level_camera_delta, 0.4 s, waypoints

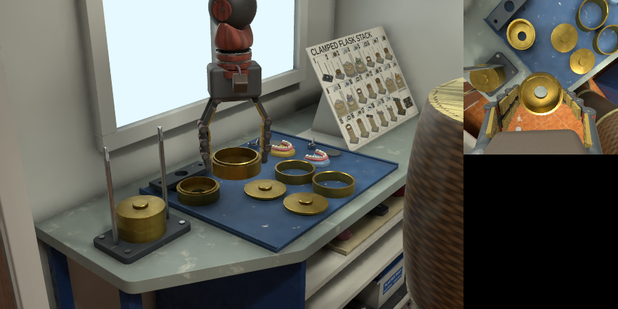R -3 403 956, 0 100 0, 99 0 17, 93. Base. Camera 568, -1 38 92, 100 3 0

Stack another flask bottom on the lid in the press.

R376388493500500501490 B500500500
